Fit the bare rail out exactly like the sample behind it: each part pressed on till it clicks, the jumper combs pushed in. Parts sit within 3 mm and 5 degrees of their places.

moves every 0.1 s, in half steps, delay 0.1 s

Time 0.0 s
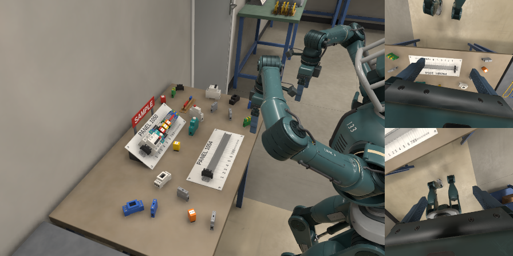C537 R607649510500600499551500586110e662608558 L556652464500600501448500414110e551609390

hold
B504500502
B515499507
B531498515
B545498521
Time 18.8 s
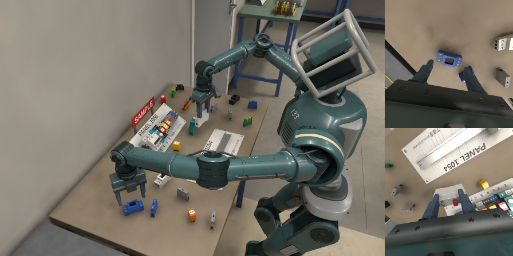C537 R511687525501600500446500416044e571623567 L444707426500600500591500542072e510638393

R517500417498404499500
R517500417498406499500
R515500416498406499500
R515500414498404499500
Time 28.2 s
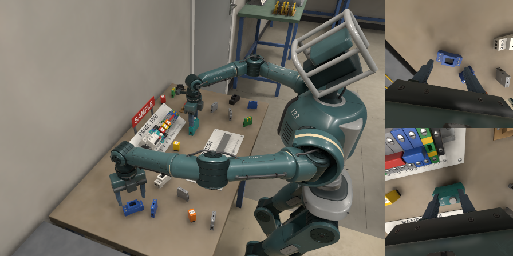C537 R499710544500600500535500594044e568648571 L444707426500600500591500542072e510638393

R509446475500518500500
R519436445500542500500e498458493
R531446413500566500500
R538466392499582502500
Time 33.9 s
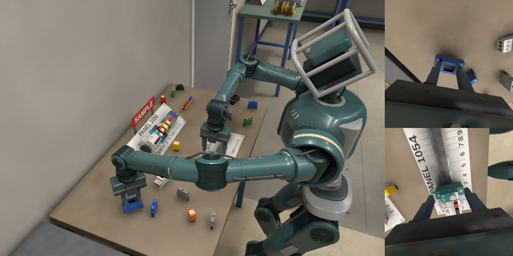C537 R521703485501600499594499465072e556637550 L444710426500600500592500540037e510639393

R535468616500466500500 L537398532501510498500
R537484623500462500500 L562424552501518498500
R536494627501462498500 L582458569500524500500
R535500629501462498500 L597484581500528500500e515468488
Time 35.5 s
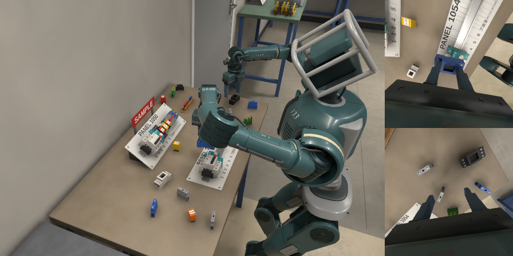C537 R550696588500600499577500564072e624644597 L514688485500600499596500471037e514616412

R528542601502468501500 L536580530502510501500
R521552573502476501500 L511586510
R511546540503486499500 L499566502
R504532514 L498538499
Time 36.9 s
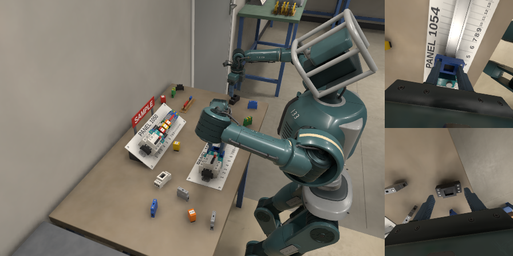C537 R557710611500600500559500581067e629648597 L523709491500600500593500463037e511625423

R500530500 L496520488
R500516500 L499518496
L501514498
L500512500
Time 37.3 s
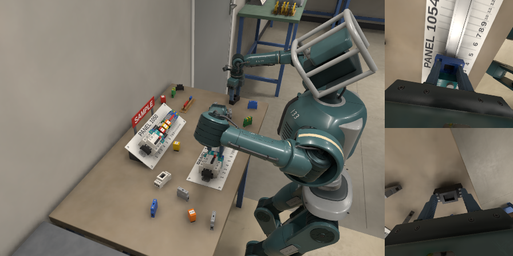C537 R556716610500600500560500580058e629650597 L522713489500600500593500463037e510627421

L500512500
L500512500
L500516500
L500522500
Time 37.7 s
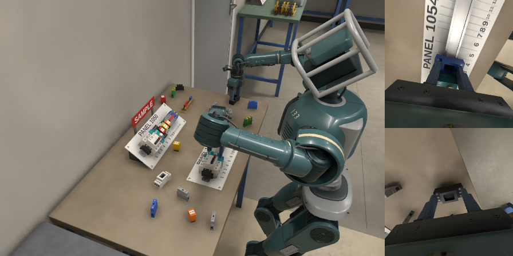C537 R557716610500600500560500580058e629650597 L522714489500600500593500463037e510627422

R499502502 L500526500
hold
hold
L498516499
L500508500
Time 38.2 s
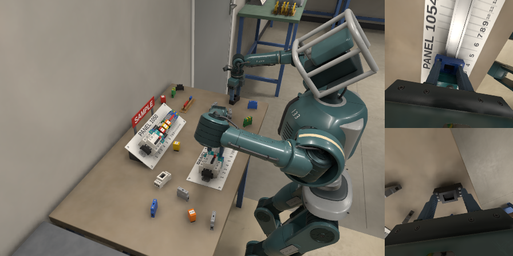C537 R557716610500600500560500580058e629650597 L522714489500600500593500463037e510628422

L500502500
L500496500e503492499
Le503492499
hold
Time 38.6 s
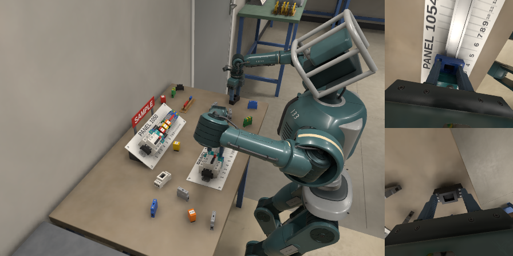C537 R556716611500600500560500580058e629650597 L522714489500600500593500463037e510627422

hold
hold
L500500500
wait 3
R500500500500500500468 L500500500500500500535
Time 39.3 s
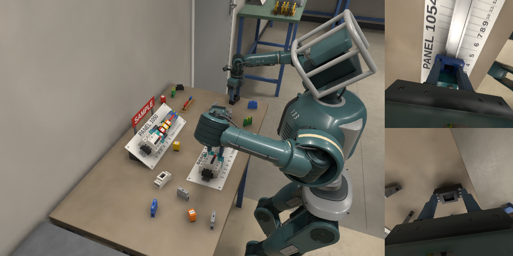C537 R557716611500600500560500580058e629650597 L522714489500600500593500463037e510627422

hold
hold
hold
hold
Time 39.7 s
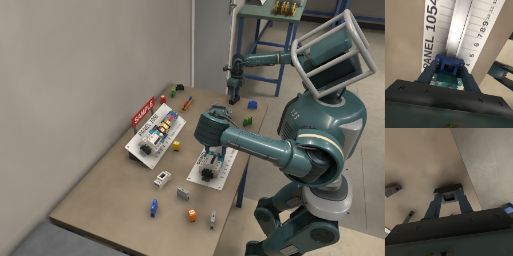C537 R556716611500600500560500580038e629650597 L522714489500600500593500463063e510627422

hold
L500498500
R499482497 L500480500
R498458493500502500500 L498456499501500498500
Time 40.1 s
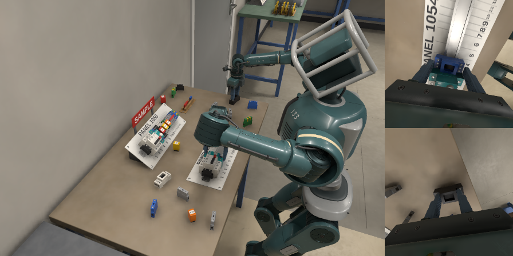C537 R557716611500600500560500580037e629650597 L522714489500600500593500463072e510627422

R492432469499510502500 L491432495501496498500
R483420441499520502500 L483416488500490500500
R472432410500530500500 L456426470500470500500
R467456389500536500500 L425450448500450500500
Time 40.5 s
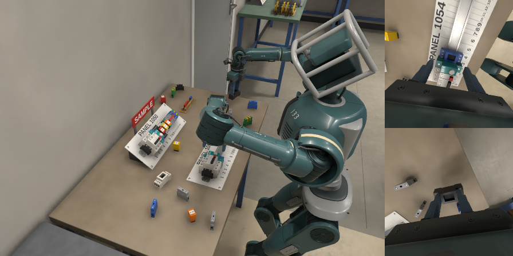C537 R554702602499600500568500574037e629648597 L520699487500600500595500468072e512621417

R464478375500540500500 L402474434500436500500e507490432
R464490373498542499500 L396486427500432500500e509494439
R462498372498544499500e434482494 L396490429500430500500e507504445
R462500372499544502500 L394492429498430499500e503510455
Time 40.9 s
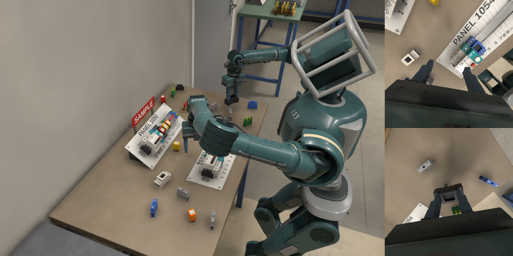C537 R548697580500600501584499554037e621645597 L502694475500600501600500508072e514619403

R463500370499544502500 L392492426497430501500e502510465
R465500371499544502500 L394494427497430501500e503508473
R464500373499544502500 L403500432499436502500
R462500372499542502500 L412504442499444502500e493530485
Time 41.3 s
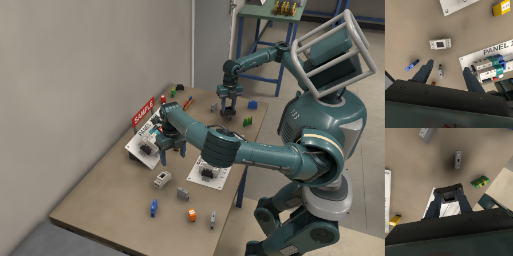C537 R540697549500600501598500522037e603641593 L477692458501600500579499561072e514621395

R465500371497542501500 L437510457499458502500
R465502371498544499500 L462514474499474502500
R467504372498544499500e403488427 L484510490499490502500
R466510374499542502500e408490419
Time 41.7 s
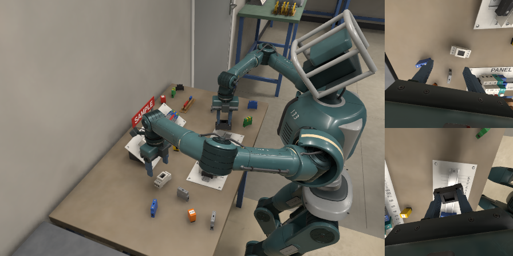C537 R533698522501600500600499491037e582639582 L466694450500600500560500580072e513626393

R468524385499538502500e422500421
R473540403499532502500
R481544438499522502500
R491536471499512502500
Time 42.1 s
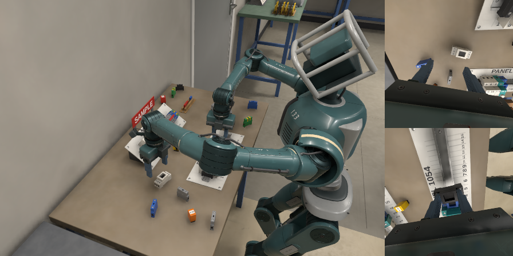C537 R527703500501600500594499466037e565639565 L465694450500600500560500580072e513626393

R498522493
hold
hold
hold
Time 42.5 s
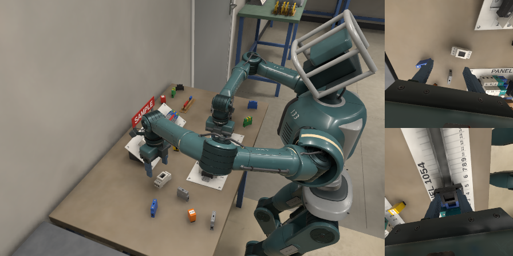C537 R527707498500600500593500463037e562642562 L465694450500600500561500580072e513626393

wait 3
R498508495
R496518488
R496522488498500499500
R496520492
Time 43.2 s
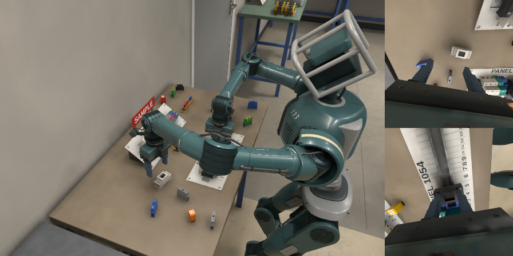C537 R526709497501600500593499463037e562643561 L465694450500600500561500580072e513626393

R499516497
R501514498
R500512500
R500512500
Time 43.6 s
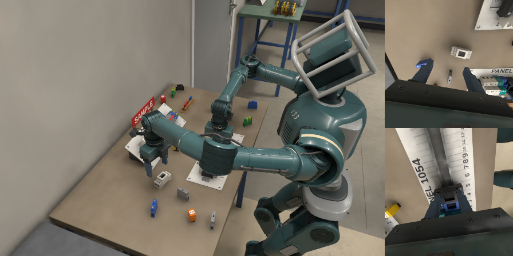C537 R526713496501600499593499463037e561645561 L465694450500600500561500580072e513626393

R500512500
R500516500
R500520500
R500526500
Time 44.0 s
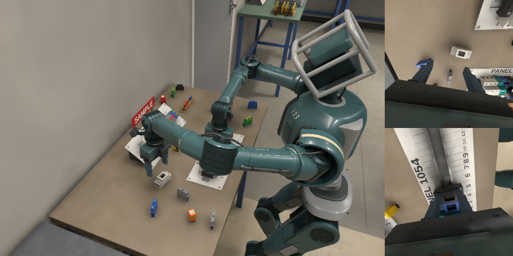C537 R526714496500600499593499463037e561646561 L466694450500600500561500580072e513626393

hold
hold
R500516500
R500506500
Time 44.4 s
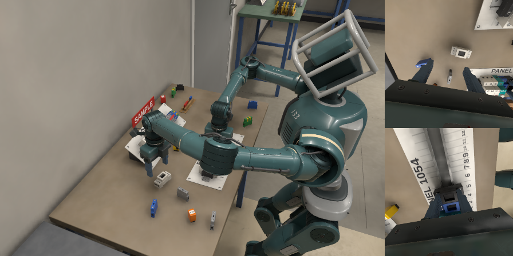C537 R526714496501600498593498463037e561646561 L466694450500600500561500580072e513626393

R500502500
R500496500
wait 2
R500500500500500500500
hold
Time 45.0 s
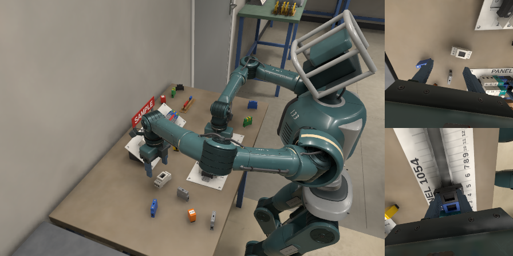C537 R526714496501600498593498463037e561646561 L465694450500600500561500580072e513626393

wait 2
R500500500500500500540
R500500500500500500540
R500500500500500500540
R500500500500500500532
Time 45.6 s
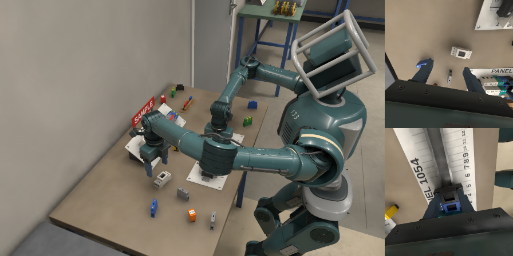C537 R526714496501600498593498463046e561646561 L465694450500600500561500580072e513626393

hold
hold
hold
hold
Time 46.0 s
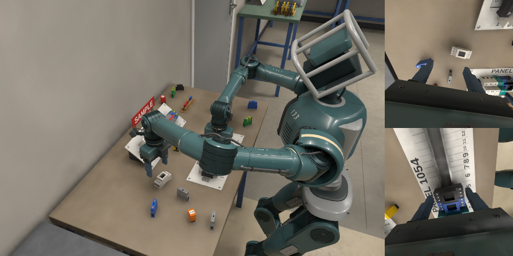C537 R526714496501600498593498463078e561646561 L465694450500600500561500580072e513626393

R503494503502498501500 L502504505
R509480512502494501500 L506518519
R519472530501486503500 L511534536
R538474560499474502500 L513548547
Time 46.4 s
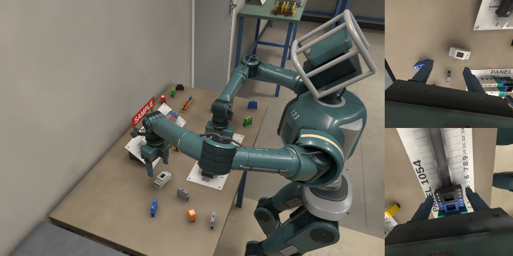C537 R527711497501600499594499466078e561645562 L466697453500600500561500579072e512627394

R558480588500462500500 L513554547
R570484607501452498500 L508544531
R575486613501448498500 L504528514
R576484616501448498500 L501512503
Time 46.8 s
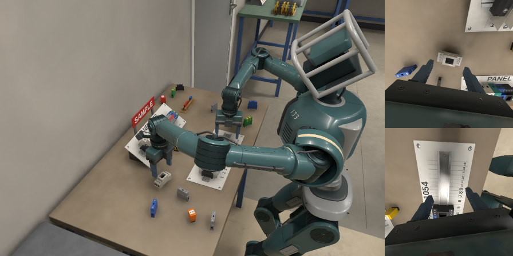C537 R539707516500600499600500494078e575642577 L468706461500600500561500580072e510630401

R578484616501448498500
R579486619501446498500e644502559 L500500500
R576488614503448499500e647506546
R573492606503452499500e641514528
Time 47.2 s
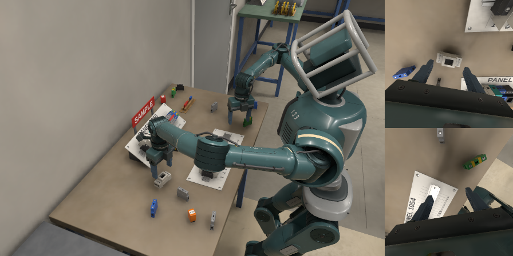C537 R555704540500600499595501532078e603643593 L468707461500600500561500580072e510631401

R560500589501460498500e618518514
R540510561501472498500
R522512535501484498500
hold
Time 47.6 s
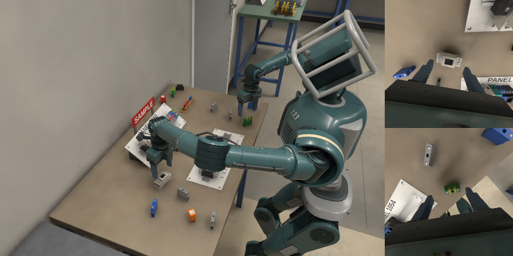C537 R565705556499600499584501555078e627646597 L468707461500600500561500580072e510631401

hold
hold
hold
hold
L500522500500500500486
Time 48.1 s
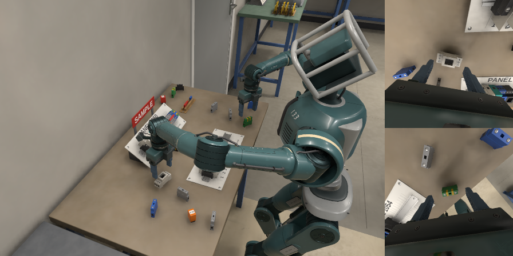C537 R566705557500600500583500556078e629647597 L468707461500600500561500580072e510631401

L500542500
R500502500 L500546500
L500532500
L500516500
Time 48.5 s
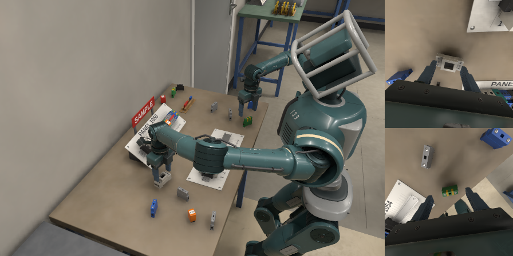C537 R566705557500600500583500556078e629647597 L468714461500600500561500580058e509634402

L500506500
hold
hold
L500500500500500500468
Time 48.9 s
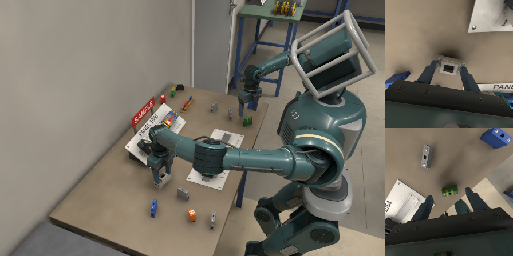C537 R566705557500600500583500556078e629647597 L468716461500600500561500580058e508636402

hold
hold
hold
hold
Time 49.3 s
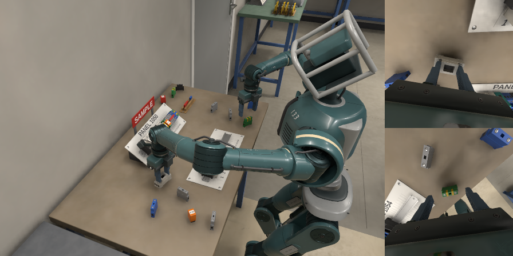C537 R566705557500600500583500556078e629647597 L468716461500600500561500580038e508636402

hold
L500496500
L500476500
L504448501500502500500
L514414509500508500500e512454496
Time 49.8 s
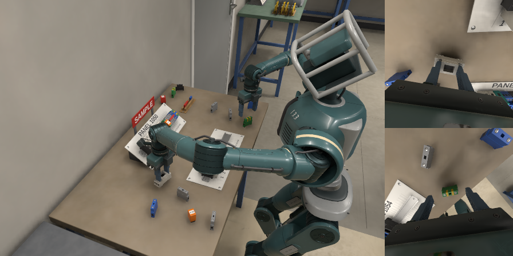C537 R566705557500600500583500556078e629647597 L468713461500600500561500579037e509635402

L527394520500516500500
L550396539500532500500
L574418554501546498500
L592448569499558497500
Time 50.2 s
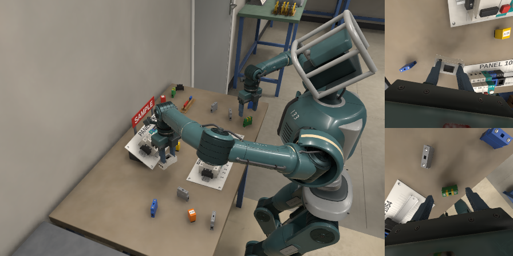C537 R566705557500600500583500556078e629647597 L476693467499600500573500568037e512625401

L603474575499564497500
L608492578500566500500e503482546
L608498578502566501500e504484554
L608502578501568498500
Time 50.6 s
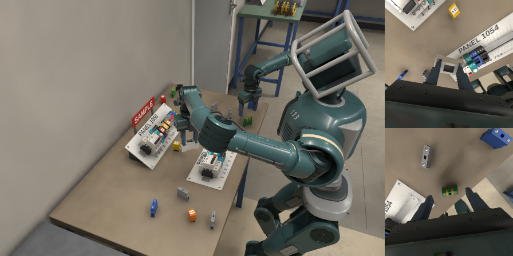C537 R566705557500600500583500556078e629647597 L498687482499600500596501528037e513620408

L607506580501568498500
L602526576501564498500
L594546569501558498500
L573572551501546498500
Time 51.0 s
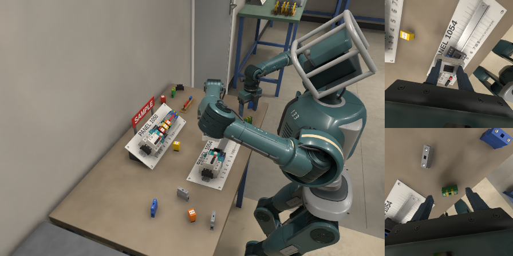C537 R566705557500600500583500556078e629647597 L520691498500600500598500480037e514619423

L547584534502530501500e500532553
L522572516502514501500e498528531
L506546506
R500500500 L500520500
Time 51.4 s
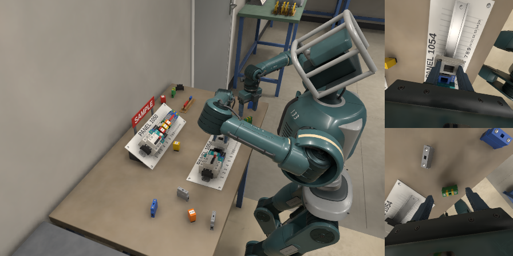C537 R566705557500600500583500556078e629647597 L529706505500600500592500462037e513626435

L498506499
L500500500500500500500
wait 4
R502514501500500500486 L498508495
R503530499 L495518490
